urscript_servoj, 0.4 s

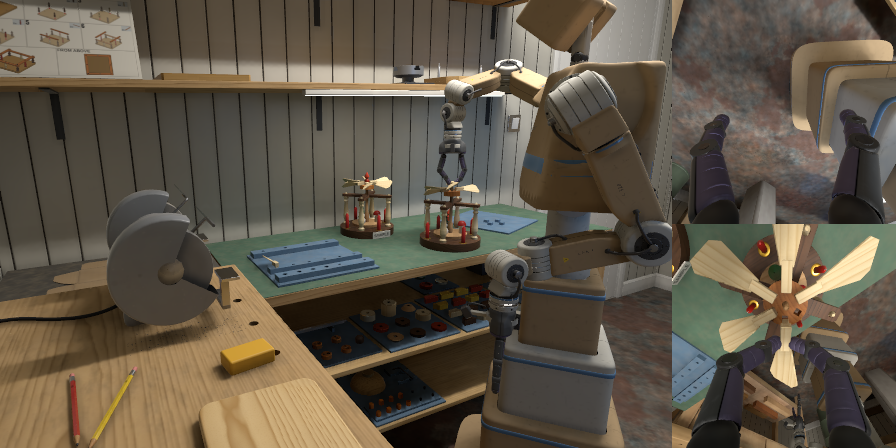R joints 127 50 -132 111 -69 21 -43, 350 -359 1020, -4 6 -100, -99 -16 3, 6, tips 0 -10 145, 0 12 145. L joints -34 -8 0 114 32 -78 54, 130 290 705, 0 0 -100, 0 -100 0, 126, tips 0 75 146, 0 -74 147. Torso joints 558. Base. Camera 103 1249 1263, 39 -89 -24, -92 -39 -1
servoj([2.2250, 0.8696, -2.3015, 1.9420, -1.2055, 0.3586, -0.7466]) # right
rq_move(244) # right
set_thumb([0.000, -0.010, 0.145]) # right
set_index([0.000, 0.012, 0.145]) # right
servoj([-0.5879, -0.1343, 0.0052, 1.9973, 0.5591, -1.3640, 0.9408]) # left
rq_move(0) # left
set_thumb([0.000, 0.075, 0.146]) # left
set_index([0.000, -0.074, 0.147]) # left
set_torso([0.558])
set_base([0.000, 0.000, 0.0000])

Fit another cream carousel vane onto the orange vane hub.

servoj([2.2150, 0.8675, -2.3049, 1.9476, -1.1991, 0.3418, -0.7537]) # right
rq_move(255) # right
set_thumb([0.000, 0.009, 0.134]) # right
set_index([0.000, -0.017, 0.129]) # right
set_base([0.000, 0.000, -0.0002])
